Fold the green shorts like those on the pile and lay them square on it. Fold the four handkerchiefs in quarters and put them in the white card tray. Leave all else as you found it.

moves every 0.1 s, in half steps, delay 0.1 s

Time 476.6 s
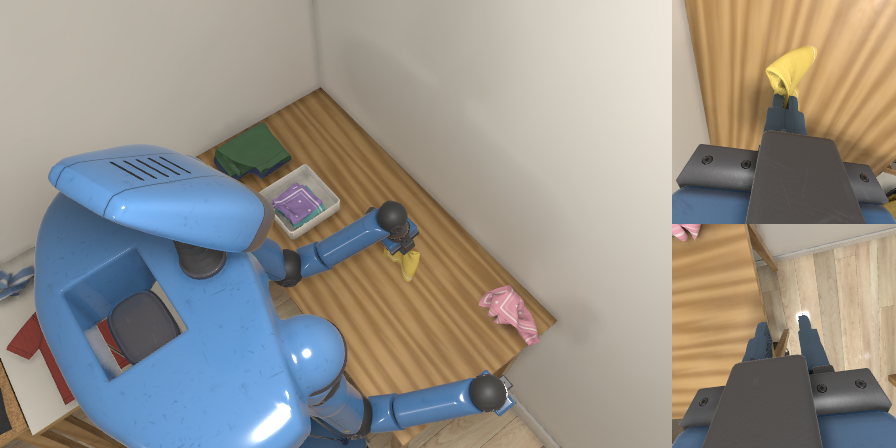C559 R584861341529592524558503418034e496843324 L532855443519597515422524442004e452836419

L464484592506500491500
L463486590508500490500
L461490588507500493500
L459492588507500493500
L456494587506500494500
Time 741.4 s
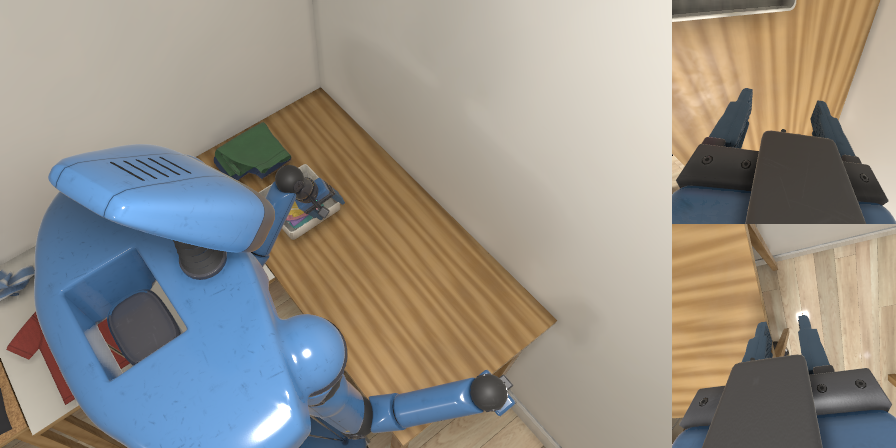C559 R584861341529593524558503419034e496843324 L483853474541589518582455534070e416845412

L562494441498508501500
L561496443497510499500
L561494443497510499500
L560492441498510501500
L559494444500508500500
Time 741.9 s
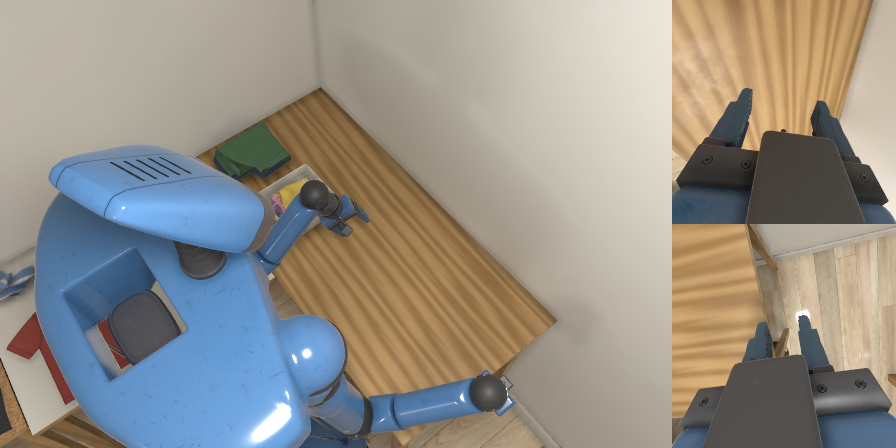C559 R584861341529593524558503419034e496843324 L500851457542590514585456528070e421845414

L548496453499506498500
L533496467499506498500
L517496482
hold
hold
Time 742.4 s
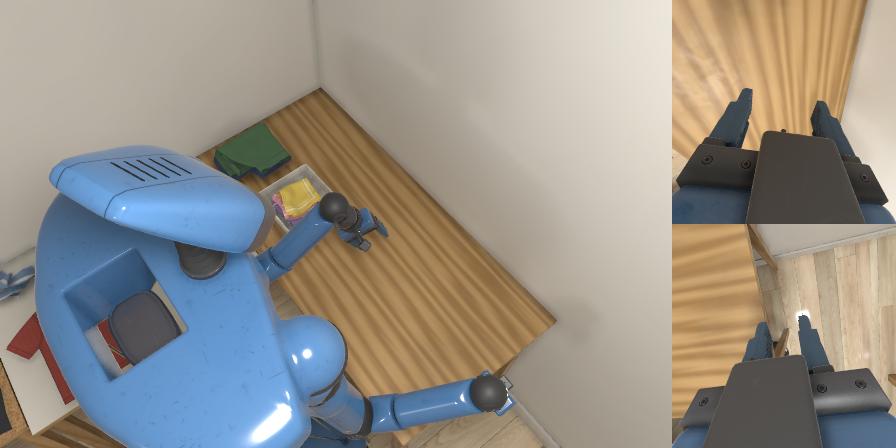C559 R584861341529593524558503419034e496843324 L512850446543590511587456523070e427844415

hold
hold
L500500500
hold
hold
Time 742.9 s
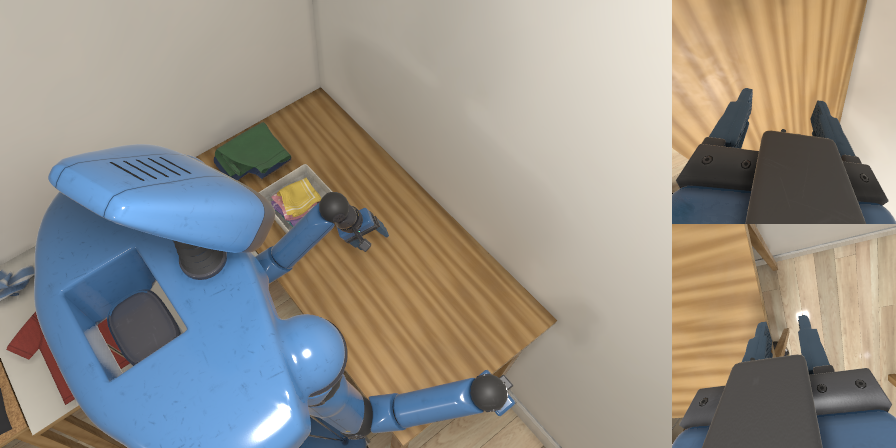C559 R584861341529593524558503419034e496843324 L512850446543590511587456523070e427844415

hold
hold
hold
hold
hold
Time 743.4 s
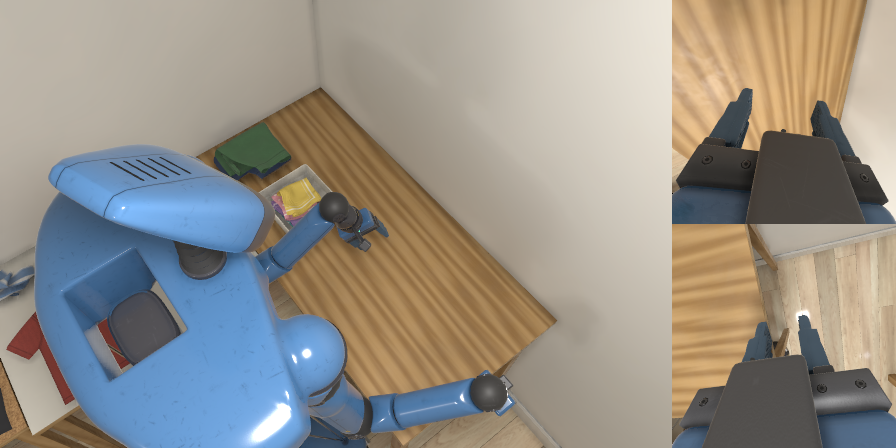C559 R584861341529593524558503419034e496843324 L512850446543590511587456523070e427844415

done
